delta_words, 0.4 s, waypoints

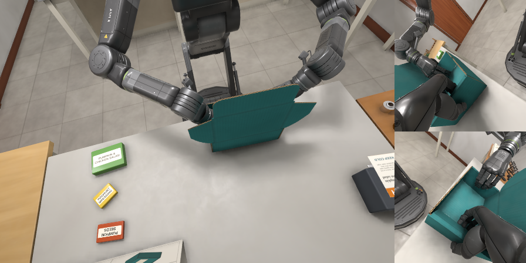R -20 637 347, -19 98 -3, 96 19 20, 43, tips 15 19 124, 21 77 125, 4 77 125, -13 75 122, -28 77 109. L 188 625 398, -6 97 -25, 100 5 -2, 3, tips 15 -37 124, 19 -56 125, 5 -54 125, -12 -52 122, -27 -52 109. Base. Camera 1467, -11 87 48, 99 12 0

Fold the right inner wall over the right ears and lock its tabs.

R left 6 down 3 near 2 cw 1 tipright 1 close 4t499505500i500498500m500499500r500497500l500498500 L right 0 tipaway 0 close 3t501471486i501516493m500509495r500505497l500500500 B500500500
